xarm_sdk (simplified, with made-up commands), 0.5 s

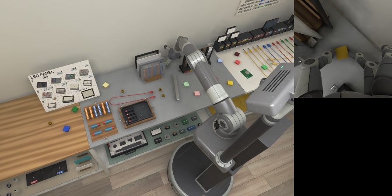R 807 -227 24, 32 13 -94, 37 -93 0, 37, tips 0 -34 176, 30 115 164, 0 26 177, -30 115 165. Base. Camera -49 676 1334, 43 -33 -84, -62 -79 0
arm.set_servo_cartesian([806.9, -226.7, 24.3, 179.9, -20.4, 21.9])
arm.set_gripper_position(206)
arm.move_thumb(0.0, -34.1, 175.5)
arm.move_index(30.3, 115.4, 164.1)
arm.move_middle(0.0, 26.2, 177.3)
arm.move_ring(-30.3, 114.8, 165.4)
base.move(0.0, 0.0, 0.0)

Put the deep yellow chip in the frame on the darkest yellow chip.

arm.set_servo_cartesian([798.4, -227.8, 21.1, 179.4, -20.1, 7.0])
arm.set_gripper_position(120)
arm.move_thumb(0.0, -28.5, 174.3)
arm.move_index(30.3, 100.9, 173.1)
arm.move_middle(0.0, 21.3, 175.6)
arm.move_ring(-30.3, 111.7, 167.9)
base.move(-0.1, 0.0, 0.0)
